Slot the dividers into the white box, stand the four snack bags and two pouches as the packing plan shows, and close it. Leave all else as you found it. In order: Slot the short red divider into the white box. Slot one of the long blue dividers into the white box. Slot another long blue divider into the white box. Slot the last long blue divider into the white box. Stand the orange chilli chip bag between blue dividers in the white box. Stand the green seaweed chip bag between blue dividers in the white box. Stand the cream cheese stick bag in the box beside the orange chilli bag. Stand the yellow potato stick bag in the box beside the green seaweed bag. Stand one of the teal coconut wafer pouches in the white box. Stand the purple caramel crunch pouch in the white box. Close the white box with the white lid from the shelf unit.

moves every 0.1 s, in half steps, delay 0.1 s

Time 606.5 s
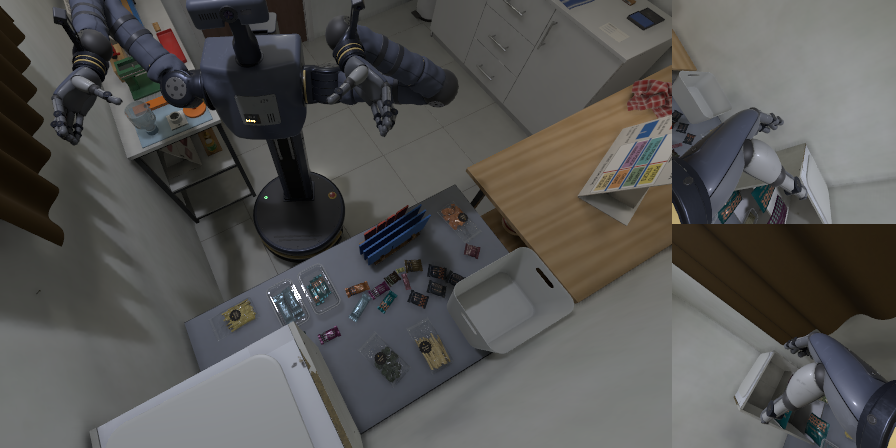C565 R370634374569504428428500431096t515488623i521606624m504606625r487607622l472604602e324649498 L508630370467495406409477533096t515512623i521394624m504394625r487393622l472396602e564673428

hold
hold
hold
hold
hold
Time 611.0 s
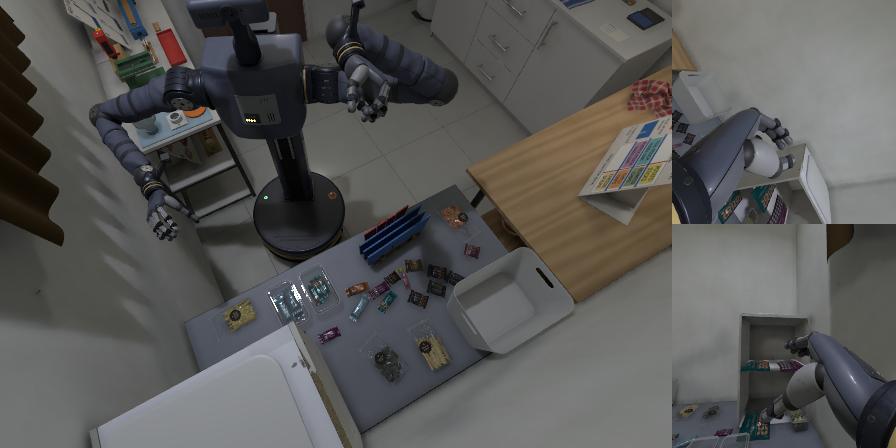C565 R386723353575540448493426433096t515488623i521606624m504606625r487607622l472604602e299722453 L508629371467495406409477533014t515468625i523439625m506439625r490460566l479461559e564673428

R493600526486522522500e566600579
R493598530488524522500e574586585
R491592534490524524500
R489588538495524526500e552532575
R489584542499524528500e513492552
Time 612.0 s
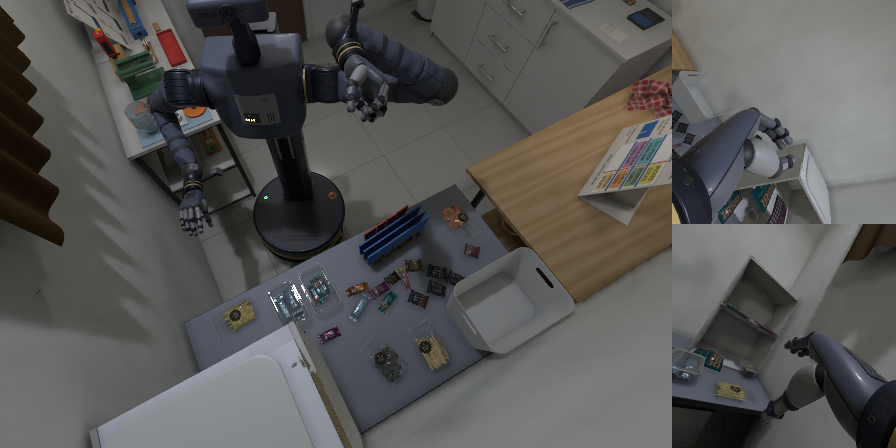C565 R378771373519558421509419442096t515488623i521606624m504606625r487607622l472604602e327748493 L508629371467495406409477533014t515468625i523439625m506439625r490460566l479461559e564673429

R493552540504516522500
R494532524502510514500
R496516510502504508500
hold
hold
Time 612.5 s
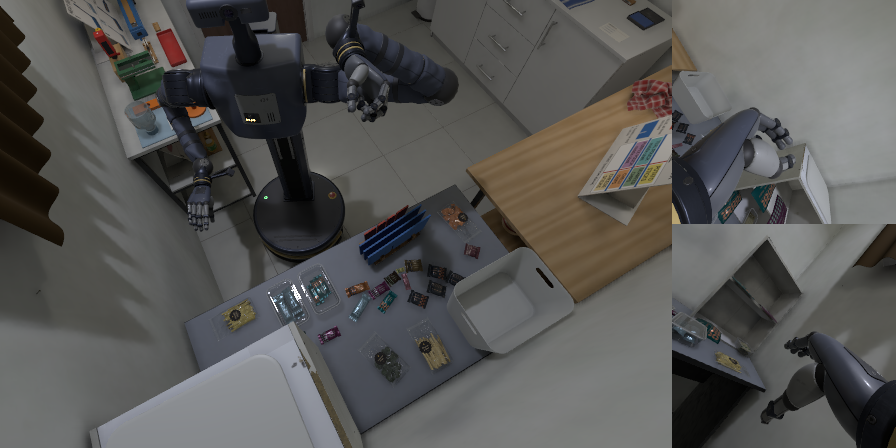C565 R377779379505562422514422439096t515488623i521606624m504606625r487607622l472604602e332748499 L508629371467495406409477533014t515468625i523439625m506439625r490460566l479461559e564673429

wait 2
L496502496500502500500
L490508490502506502500
L482514484506510504500
L474520479508514506500
L465528473510518508500
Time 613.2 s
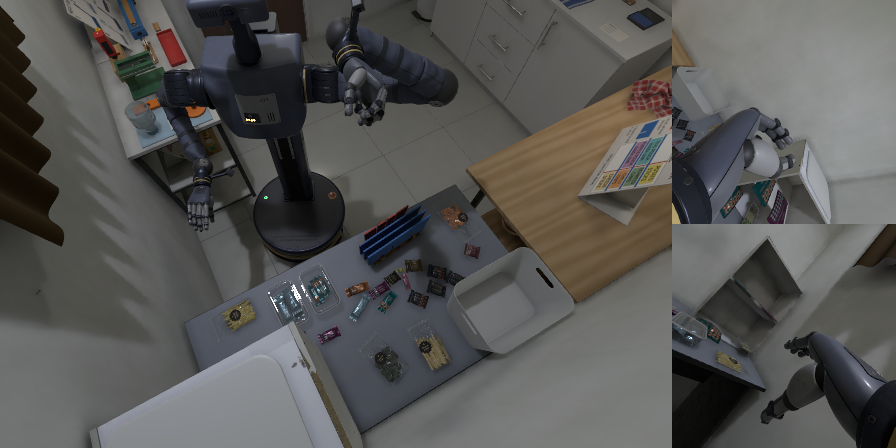C565 R377779379505562422514422439096t515488623i521606624m504606625r487607622l472604602e332748499 L506631369463496407410475537014t515468625i523439625m506439625r490460566l479461559e564673428

L457536467514522510500
L449542463516526514500
L441550463520530518500
L433558465522534522500
L427564467527536527500
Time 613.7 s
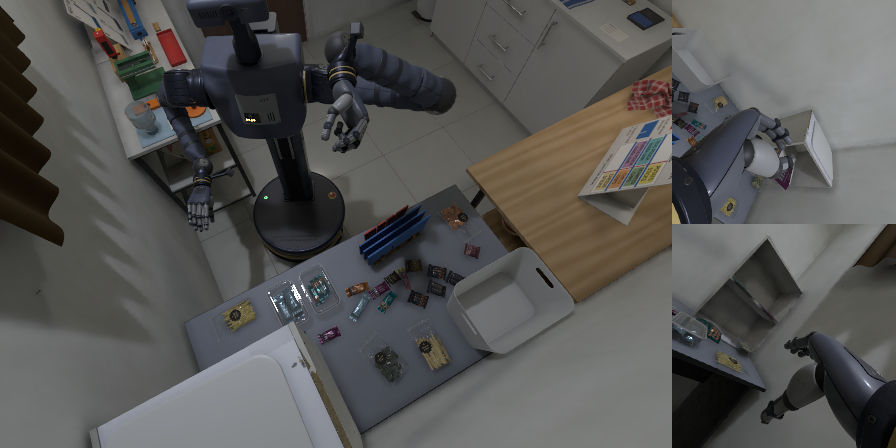C565 R377779379505562422514422439096t515488623i521606624m504606625r487607622l472604602e332748499 L491643360442503419426457552014t515468625i523439625m506439625r490460566l479461559e563678422

L421566472531538533500
L418568478535538539500
L416568486537538545500
L414566492541536551500
L416562498547534557500
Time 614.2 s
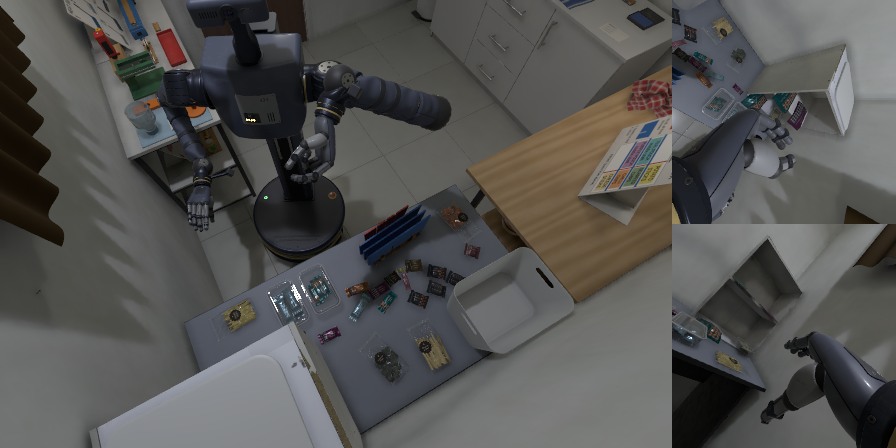C565 R377779379505562422514422439096t515488623i521606624m504606625r487607622l472604602e332748499 L471659355419500441462425553014t515468625i523439625m506439625r490460566l479461559e561685416

L422556500553532563500
L430546499557528569500
L440538497562522575500
L452532491566516579500e490570494
L468530481572510581500e486572498
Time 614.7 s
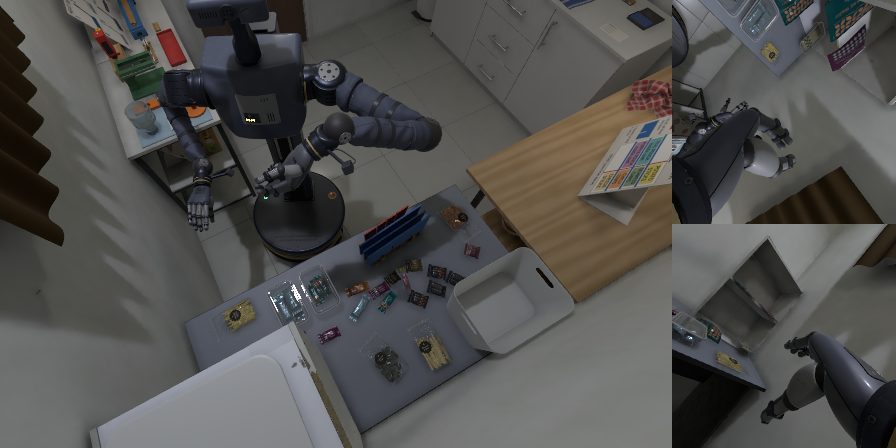C565 R377779379505562422514422439096t515488623i521606624m504606625r487607622l472604602e332748499 L450672354414472457526404511014t515468625i523439625m506439625r490460566l479461559e557701410

L483532466576504584500e488578506
L499538450580496584500
L515552438584490584500
L530572425586484584500
L542598419588476582500
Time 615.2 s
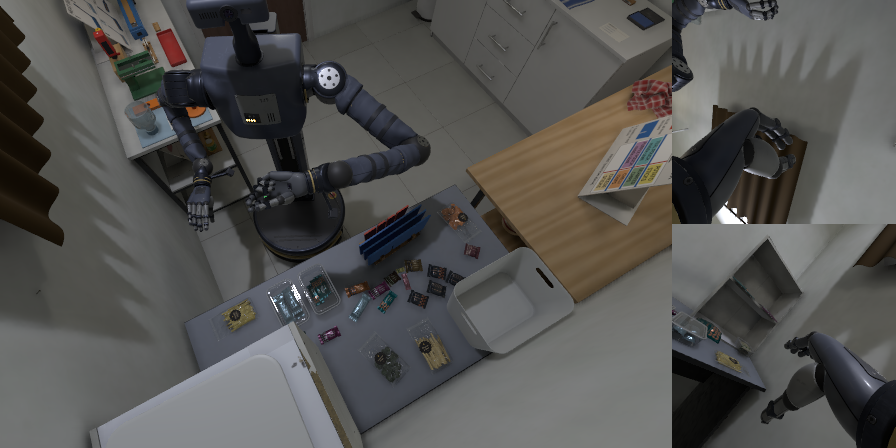C565 R377779379505562422514422439096t515488623i521606624m504606625r487607622l472604602e332748499 L449683341450457424587473458014t515468625i523439625m506439625r490460566l479461559e552726413

L546626419586468576500
L539650431579462566500
L527666449571458555500e465572529
L517674470565456543500e457572529
L510676492561456535500e457564527
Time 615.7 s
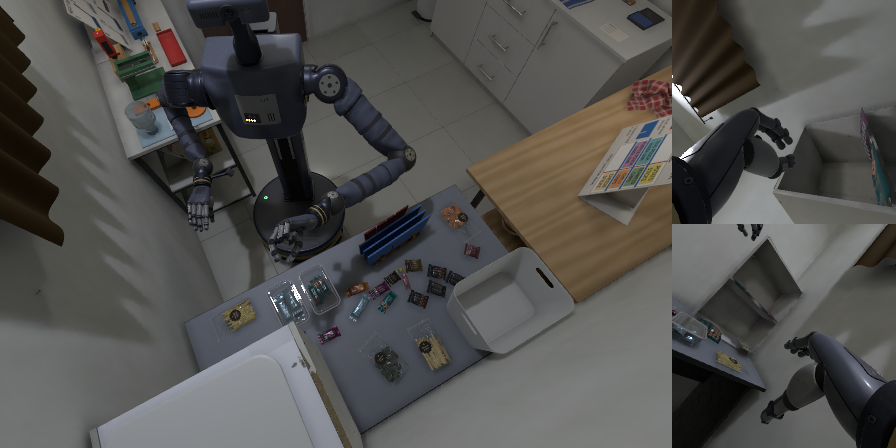C565 R377779379505562422514422439096t515488623i521606624m504606625r487607622l472604602e332748499 L460717322491501400588547492014t515468625i523439625m506439625r490460566l479461559e546742419

L506670512561456531500e460552523
L508652524561458531500e466538515
L513620526563462535500e478518500
L514578522559466537500e492498482
L514542518553472535500e503482470
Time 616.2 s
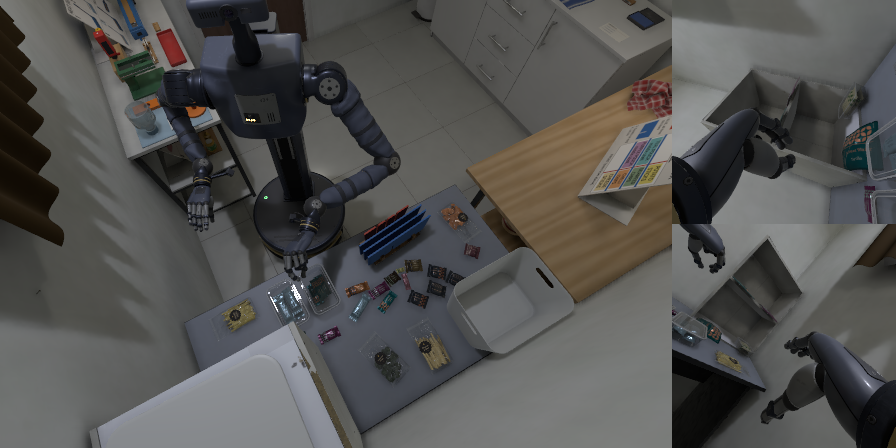C565 R377779379505562422514422439096t515488623i521606624m504606625r487607622l472604602e332748499 L465764326517562423557557559014t515468625i523439625m506439625r490460566l479461559e537754423

L512522516547478531500e509472468
L510512516543480527500e511468470
L506508522538480523500e509468470
L507506526536482521500e509472474
L507504528536484517500e510472478
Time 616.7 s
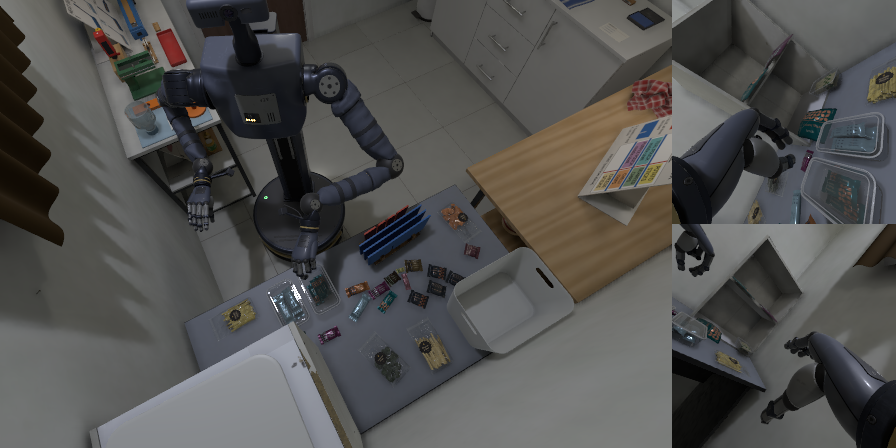C565 R377779379505562422514422439096t515488623i521606624m504606625r487607622l472604602e332748499 L467770332510588454531541586014t515468625i523439625m506439625r490460566l479461559e539748417

L507504530534486513500e508474480
L505502530530488509500e508476482
L505502528526488507500e508478484
L505500526524490508500e506480486
L505500526522492506500e506482488
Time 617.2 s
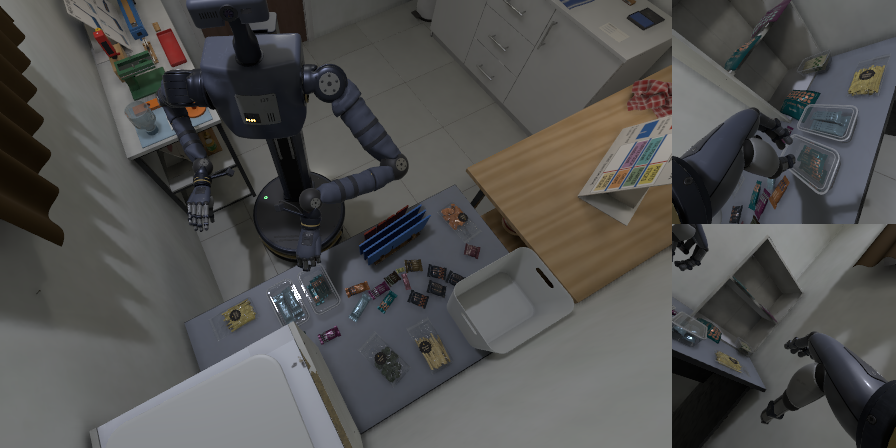C565 R377779379505562422514422439096t515488623i521606624m504606625r487607622l472604602e332748499 L469771342502599484514515598014t515468625i523439625m506439625r490460566l479461559e542740411

L504498524518492504500e504486490
L502498520514494502500e502488492
L502498514512496502500e502490494
L502498510508498500500e500492496
L502498504504498500500
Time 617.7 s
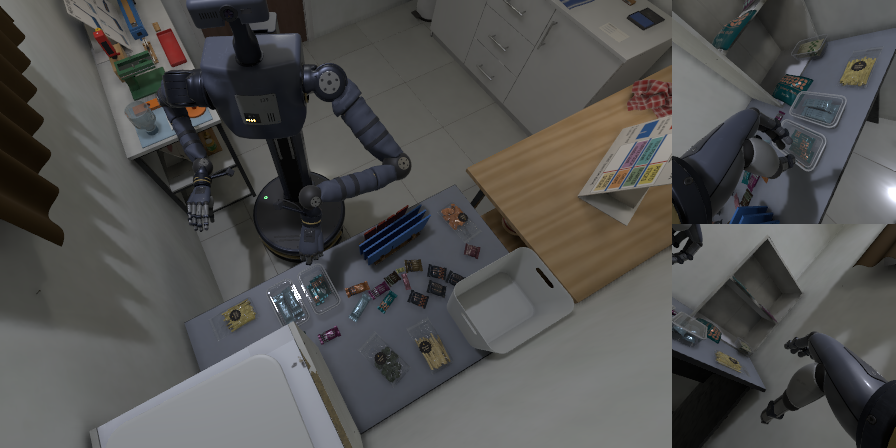C565 R377779379505562422514422439096t515488623i521606624m504606625r487607622l472604602e332748499 L469771347500600498508502600014t515468625i523439625m506439625r490460566l479461559e543737410

L500500502
hold
hold
hold
B504500503
B516500509
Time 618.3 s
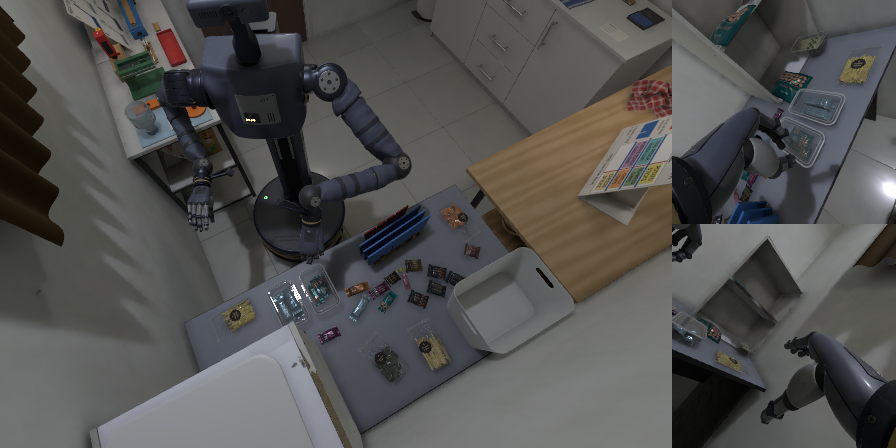C565 R377779379505562422514422439096t515488623i521606624m504606625r487607622l472604602e332748498 L470771348500600500507500600014t515468625i523439625m506439625r490460566l479461559e543737409

B532500518
B545501525
B553501531
B556502532
R502500502 L502498502 B554502530
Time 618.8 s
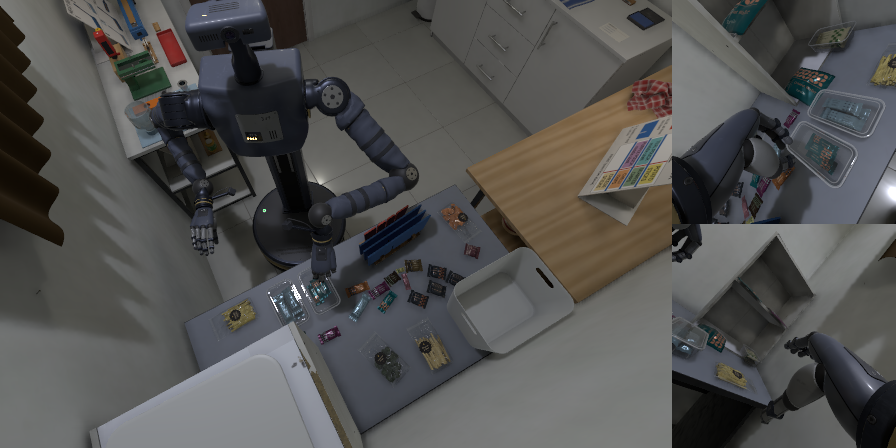C565 R386779354512562422519422440096t515488623i521606624m504606625r487607622l472604602e331748474 L481771330500600500499500600014t515468625i523439625m506439625r490460566l479461559e548737400

B546501525
R500498504 B533501517
L498498504 B518500510
B504500507
B494500514
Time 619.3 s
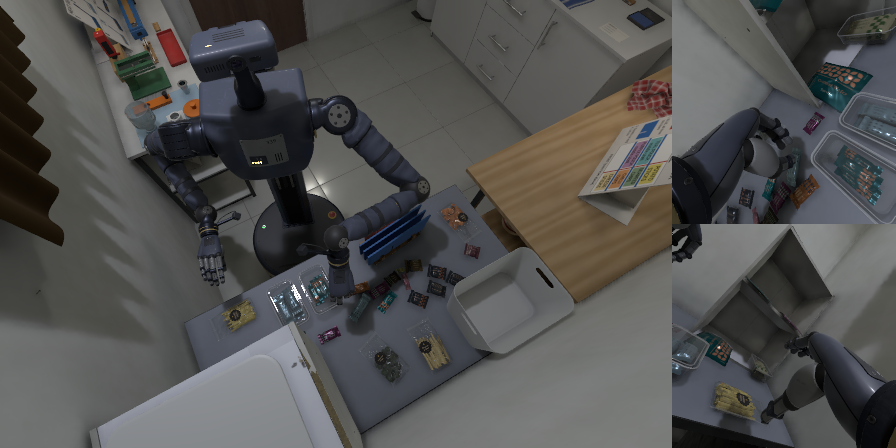C565 R396780332517562424523422442096t515488623i521606624m504606625r487607622l472604602e333748444 L492772315500600500492500600014t515468625i523439625m506439625r490460566l479461559e555737389

L498496506 B488500530
L502498502 B484499545
L504500500 B479499558
R504500500 B476499566
L500498506 B474498571
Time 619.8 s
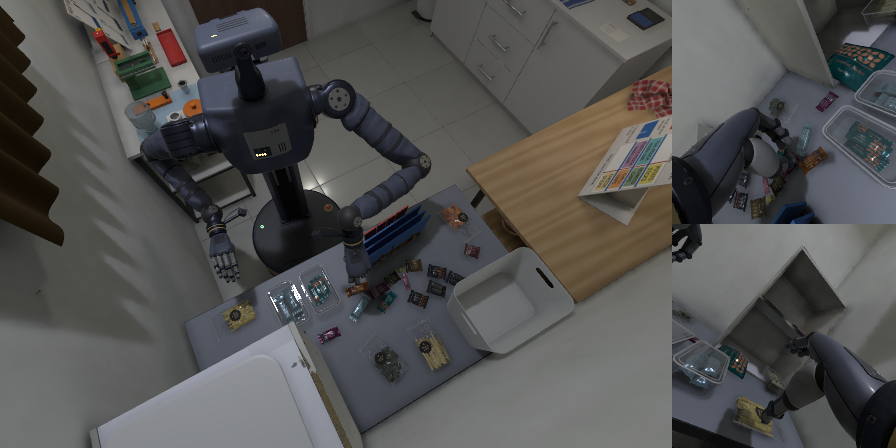C565 R412779336530562428533422447096t515488623i521606624m504606625r487607622l472604602e331748435 L510771336500600500475500597014t515468625i523439625m506439625r490460566l479461559e559737419

B474498574
B474498571
B476499564
B479499557
L498500498 B483499547
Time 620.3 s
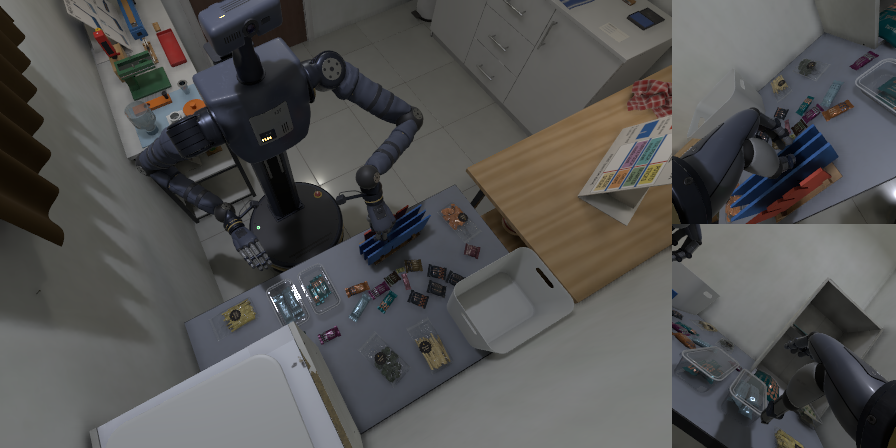C565 R433779346547562437545422457096t515488623i521606624m504606625r487607622l472604602e330748421 L528771371500600500452500588014t515468625i523439625m506439625r490460566l479461559e555737463

R498500498 B488500534
B493500517
L500502494
hold
R498500498
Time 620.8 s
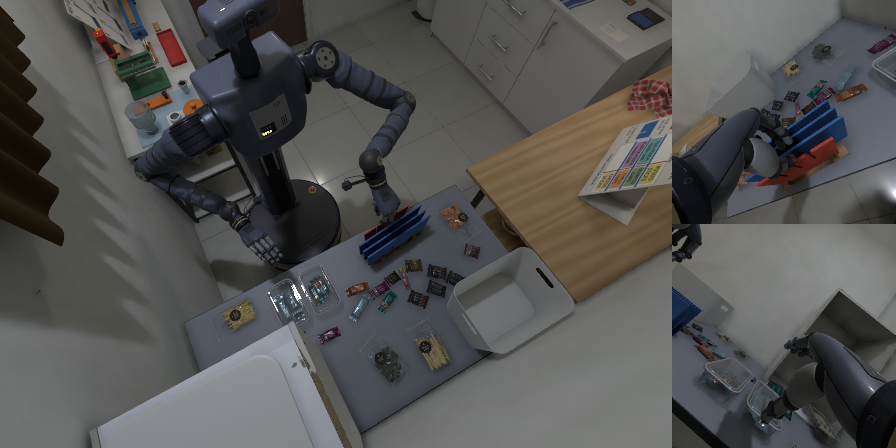C565 R438779349551562441548422460096t515488623i521606624m504606625r487607622l472604602e330748418 L531771380500600500446500584014t515468625i523439625m506439625r490460566l479461559e552737474

hold
hold
R500500502
hold
hold
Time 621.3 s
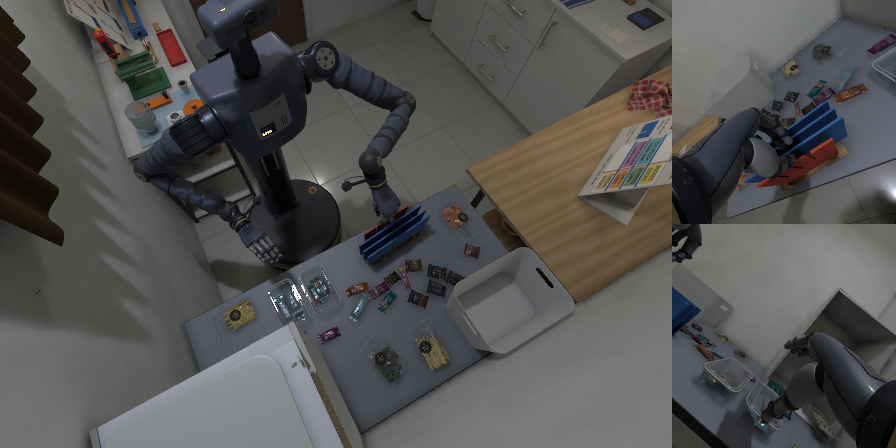C565 R438779349551562441548422460096t515488623i521606624m504606625r487607622l472604602e330748418 L531771380500600500446500584014t515468625i523439625m506439625r490460566l479461559e552737473

hold
hold
L502504506492498494500
L506510510484498490500
L508518514480498486500
L508524514480496486500
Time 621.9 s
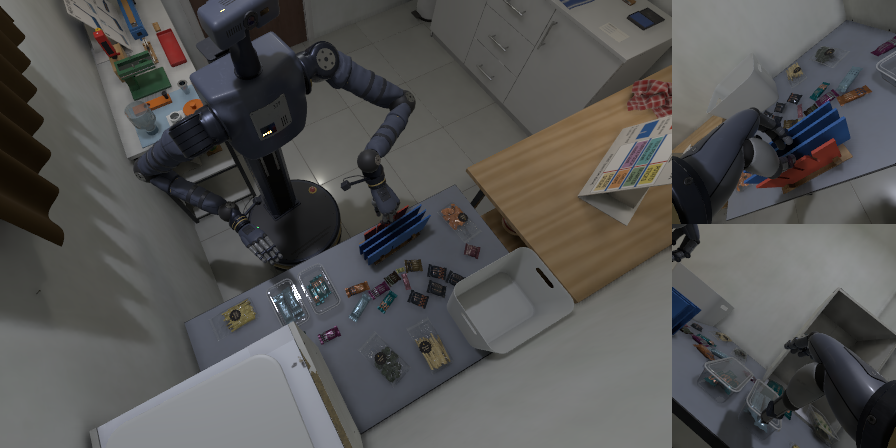C565 R438779349551562441548422460096t515488623i521606624m504606625r487607622l472604602e330748418 L532773381505600492445509583014t515468625i523439625m506439625r490460566l479461559e551739479

L506538510484498490500
L502548504490500494500
L502548502
L500542500
L500534500
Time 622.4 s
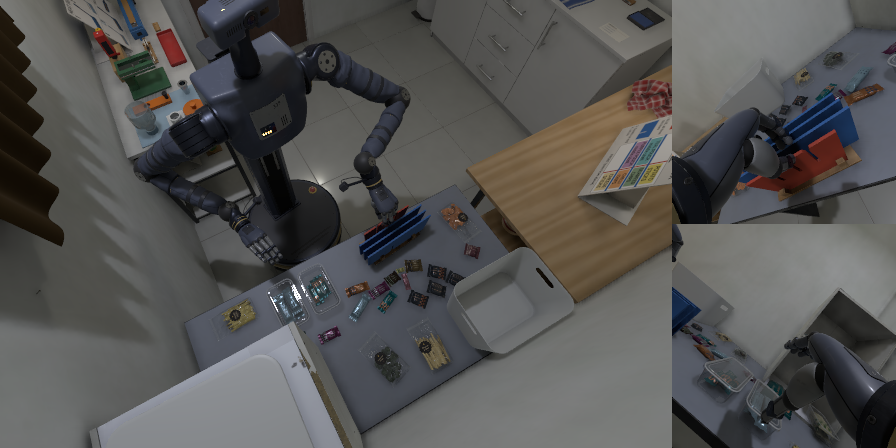C565 R438779349551562441548422460096t515488623i521606624m504606625r487607622l472604602e330748418 L534783382512598483445521581014t515468625i523439625m506439625r490460566l479461559e548743485

L500528500
L500518500
L500510500
hold
Lm500499500
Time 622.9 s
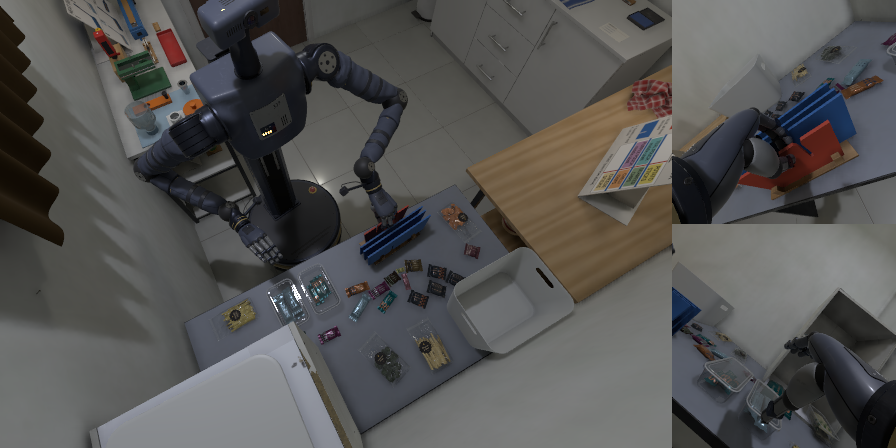C565 R438779349551562441548422460096t515488623i521606624m504606625r487607622l472604602e330748418 L534788382512598482445521581014t515468625i523439625m506439625r490460566l479461559e547745485

Lt500495500i500503500m500504500
Lt500494500i500504500m500505500
Li500504500m500505500
Lt500495500i500504500m500505500
Lt500500499i500504500m500501500
